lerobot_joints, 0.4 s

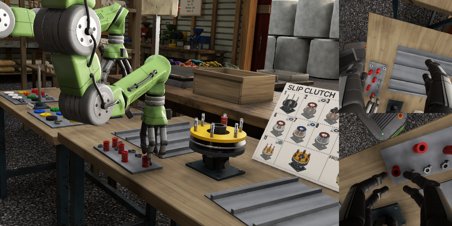R joints -4 -4 13 98 129 135 81, 432 -176 875, 0 0 -100, 62 79 0, 34, tips 18 -25 146, 18 25 146, -18 25 147, -18 -24 146. L joints -6 22 54 29 131 133 -50, 618 142 1034, 0 0 -100, 99 -13 0, 126, tips 19 74 147, 18 -74 147, -18 -74 146, -18 74 147. Torso joints 818. Base. Camera -482 -799 1250, 83 52 -22, 54 -84 6
{"right_j1.pos": -3.6, "right_j2.pos": -4.4, "right_j3.pos": 12.7, "right_j4.pos": 98.2, "right_j5.pos": 129.3, "right_j6.pos": 135.3, "right_j7.pos": 81.2, "right_grip.pos": 27, "right_thumb_x.pos": 18.3, "right_thumb_y.pos": -24.9, "right_thumb_z.pos": 146.5, "right_index_x.pos": 18.4, "right_index_y.pos": 24.6, "right_index_z.pos": 146.4, "right_middle_x.pos": -18.4, "right_middle_y.pos": 25.0, "right_middle_z.pos": 146.6, "right_ring_x.pos": -18.4, "right_ring_y.pos": -24.4, "right_ring_z.pos": 146.0, "left_j1.pos": -6.0, "left_j2.pos": 21.8, "left_j3.pos": 54.4, "left_j4.pos": 28.9, "left_j5.pos": 131.1, "left_j6.pos": 132.6, "left_j7.pos": -50.4, "left_grip.pos": 100, "left_thumb_x.pos": 18.5, "left_thumb_y.pos": 73.6, "left_thumb_z.pos": 146.8, "left_index_x.pos": 18.4, "left_index_y.pos": -74.1, "left_index_z.pos": 146.8, "left_middle_x.pos": -18.4, "left_middle_y.pos": -74.4, "left_middle_z.pos": 146.4, "left_ring_x.pos": -18.4, "left_ring_y.pos": 74.1, "left_ring_z.pos": 146.7, "t1.pos": 817.6, "forward.pos": 0.0, "left.pos": 0.0, "turn_left.pos": 0.0}

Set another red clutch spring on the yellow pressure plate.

{"right_j1.pos": -3.5, "right_j2.pos": -3.7, "right_j3.pos": 10.0, "right_j4.pos": 96.9, "right_j5.pos": 133.4, "right_j6.pos": 128.9, "right_j7.pos": 85.1, "right_grip.pos": 27, "right_thumb_x.pos": 18.2, "right_thumb_y.pos": -24.2, "right_thumb_z.pos": 146.7, "right_index_x.pos": 18.4, "right_index_y.pos": 24.0, "right_index_z.pos": 146.7, "right_middle_x.pos": -18.4, "right_middle_y.pos": 24.6, "right_middle_z.pos": 146.6, "right_ring_x.pos": -18.4, "right_ring_y.pos": -24.5, "right_ring_z.pos": 146.0, "left_j1.pos": -6.0, "left_j2.pos": 21.8, "left_j3.pos": 54.4, "left_j4.pos": 28.9, "left_j5.pos": 131.1, "left_j6.pos": 132.7, "left_j7.pos": -50.4, "left_grip.pos": 100, "left_thumb_x.pos": 18.3, "left_thumb_y.pos": 72.8, "left_thumb_z.pos": 147.6, "left_index_x.pos": 18.4, "left_index_y.pos": -73.4, "left_index_z.pos": 147.0, "left_middle_x.pos": -18.4, "left_middle_y.pos": -74.5, "left_middle_z.pos": 146.3, "left_ring_x.pos": -18.4, "left_ring_y.pos": 74.6, "left_ring_z.pos": 146.2, "t1.pos": 817.7, "forward.pos": -0.2, "left.pos": -0.1, "turn_left.pos": 0.0}
